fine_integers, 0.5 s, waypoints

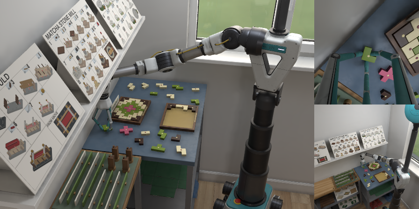R 373 -768 895, 0 0 -100, -57 82 0, 27, tips 0 -21 199, 17 10 199, -17 9 199. Base. Camera 1787 285 2198, -74 -39 -55, -46 89 0
37330,-76805,89547,-9381,29983,34,2685,0,-2054,19895,1694,968,19906,-1700,940,19915,0,0,0

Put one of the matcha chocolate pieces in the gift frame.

34421,-73888,92910,-8583,30243,28,1225,0,-1771,19819,1245,713,19742,-1255,693,19754,-3,-11,2
